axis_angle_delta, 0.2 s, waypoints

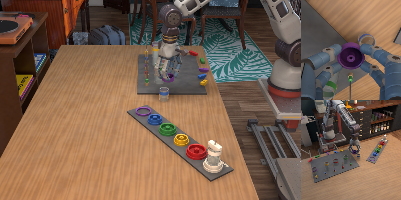R 858 132 97, 1 -1 -100, 66 75 0, 31, tips 19 -23 146, 18 24 146, -18 25 146, -18 -24 146. Base. Camera 943 1577 772, -1 -88 -48, -100 0 1

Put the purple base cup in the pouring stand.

position: 2.8 4.5 0.3; rotation: 0.78 -0.62 0.01 0.3; gripper: 1.6; thumb: 0.0 1.1 -0.3; index: 0.0 -1.5 -0.5; middle: 0.0 -1.7 -0.5; ring: 0.0 1.5 -0.5
base: 0.0 0.0 0.0
